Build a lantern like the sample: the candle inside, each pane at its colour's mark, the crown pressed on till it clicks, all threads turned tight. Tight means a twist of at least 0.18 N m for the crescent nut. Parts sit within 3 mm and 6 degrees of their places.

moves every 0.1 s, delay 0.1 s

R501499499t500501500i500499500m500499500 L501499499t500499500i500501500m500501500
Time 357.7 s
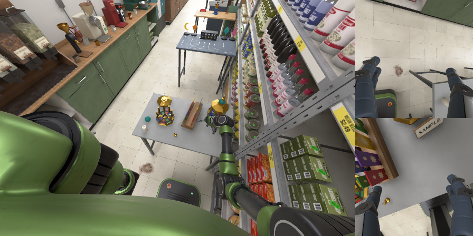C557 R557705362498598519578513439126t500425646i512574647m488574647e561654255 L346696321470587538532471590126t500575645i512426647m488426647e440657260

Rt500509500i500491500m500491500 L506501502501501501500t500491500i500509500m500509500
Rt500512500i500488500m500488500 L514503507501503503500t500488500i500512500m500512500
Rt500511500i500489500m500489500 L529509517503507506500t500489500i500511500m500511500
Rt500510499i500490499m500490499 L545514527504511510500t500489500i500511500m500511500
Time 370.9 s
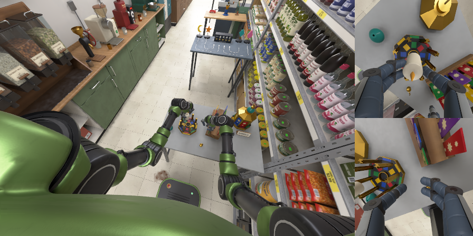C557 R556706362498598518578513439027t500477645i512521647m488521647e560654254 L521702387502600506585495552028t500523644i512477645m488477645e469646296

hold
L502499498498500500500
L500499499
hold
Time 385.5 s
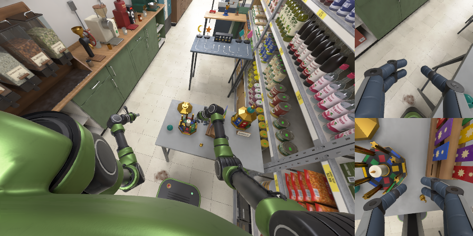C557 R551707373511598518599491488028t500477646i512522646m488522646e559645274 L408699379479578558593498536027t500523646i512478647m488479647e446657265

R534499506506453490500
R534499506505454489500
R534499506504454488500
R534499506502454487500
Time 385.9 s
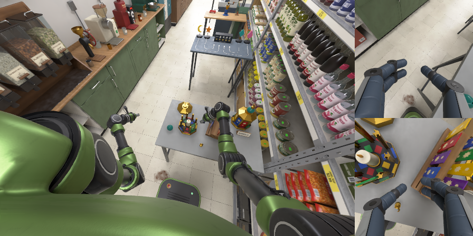C557 R561707375510595529591479535028t500477646i512522646m488522646e563642279 L408699379479578558593498536027t500523646i512478647m488479647e446657265

R534499506500454486500
R534499506499454486500
R534498506497453486500
R534498506496453486500
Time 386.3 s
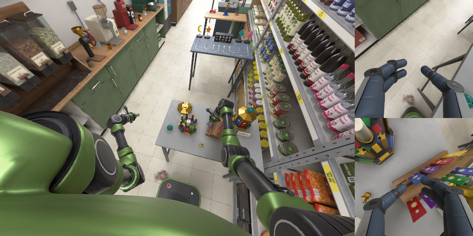C557 R572707378508594534560468573028t500477646i512522646m488522646e566637286 L408699379479578558593498536027t500523646i512478647m488479647e446657265

R530498503494452486500
R526499498493452487500
R516499489491452488500
R506499480491452489500
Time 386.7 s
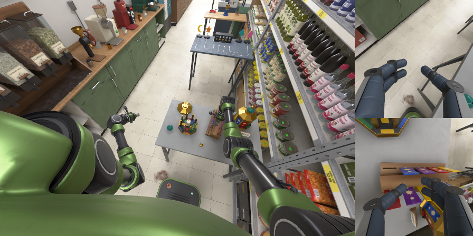C557 R580707378505595532512468594028t500477646i512522646m488522646e567630293 L408699379479578558593498536027t500523646i512478647m488479647e446657264

R497498473490452490500
R493499469489453491500
R495499469488453492500
R500499472488453493500
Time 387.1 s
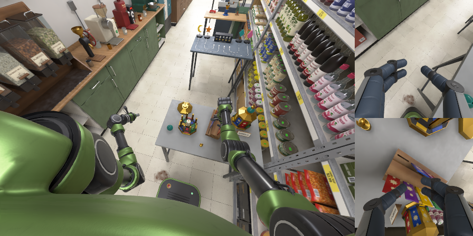C557 R579707370500597523461479590028t500477646i512522646m488522646e564636288 L408699379479578558593498536027t500523646i512478647m488479647e446657265

R509499478488453495500
R518500483488453496500
R524502488488456497500
R526504491489460498500
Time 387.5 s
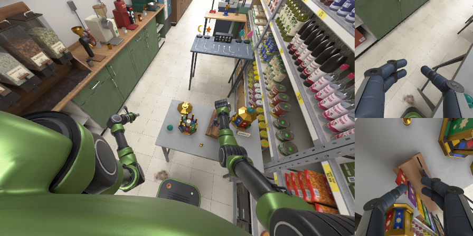C557 R583707364497599510422492562028t500477646i512522646m488522646e563639284 L408699379479578558593498536027t500523646i512478647m488479647e446657265

R521506494492470498500
R514508496495481499500
hold
R503504498499496500500
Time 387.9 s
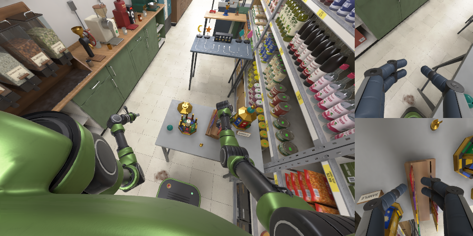C557 R588710363497600501408497540028t500477646i512522646m488522646e564638284 L408699379479578558593498536027t500523646i512478647m488479647e446657265

hold
hold
hold
hold
R500505498t500505500i500495500m500495500
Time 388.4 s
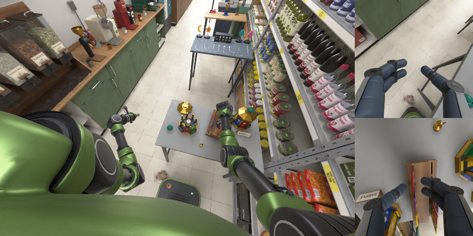C557 R589710363497600501408497539028t500477646i512522646m488522646e564638284 L408699379479578558593498536027t500523646i512478647m488479647e446657265

R501511498
R501514498501500500500t500505500m500495500
R501513498t500505500i500495500m500495500
Rt500505500i500495500m500495500
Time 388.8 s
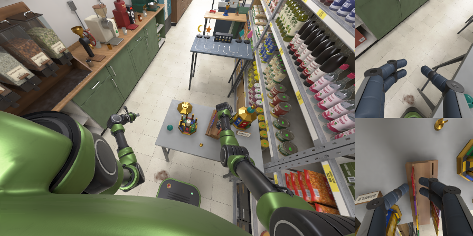C557 R589714363497600501408497539017t500483646i512517646m488517647e564638285 L408699379479578558593498536027t500523646i512478647m488479647e446657265

Rt500505500i500495500m500495500
Rt500505500i500495500m500495500
Rt500505500i500495500m500495500
Rt500505500i500495500m500495500
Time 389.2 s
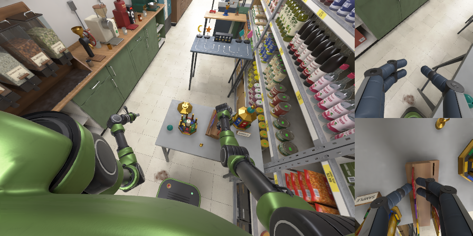C557 R589715363497600502408497539005t500489646i512511647m488511647e564638285 L408699379479578558593498536027t500523646i512478647m488479647e446657265

Rt500505500i500495500m500495500
Rt500501500i500495500m500497500
Rt500516491i500488494m500487494
R500496499t500531478i500476486m500475486
R501492499t500541465i500467477m500467477
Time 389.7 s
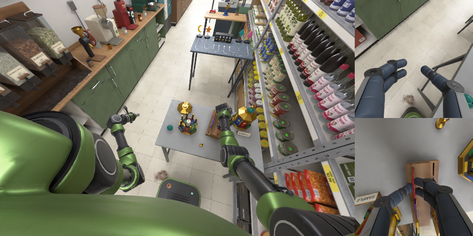C557 R589715363497600502408496539000t500492645i512508647m488508647e564638285 L408699379479578558593498536027t500523646i512478647m488479647e446657265

R500485499t500539468
R498481498501498500500t500538469m500467478
R491475498504492499500
R482472497508483498500
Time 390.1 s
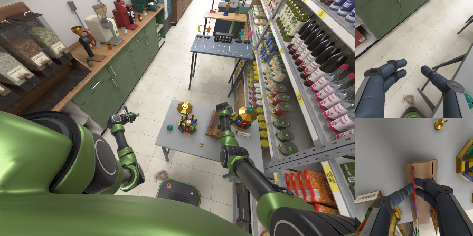C557 R588711363497600502407496538000t500494644i512507646m488507646e564640282 L408699379479578558593498536027t500523646i512478647m488479647e446657264

R469473496512472497500
R459476495515464496500
R452480494516458496500
R448482495515455495500
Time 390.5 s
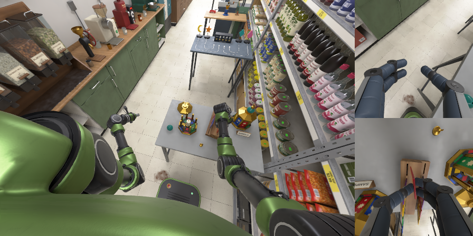C557 R579703362497599514401496510000t500494644i512508646m488507646e559649267 L408699379479578558593498536027t500523646i512478647m488479647e446657265

R447482496511453495500
R446482497507452495500
R445482498501451495500
R445482498496451495500t500537471
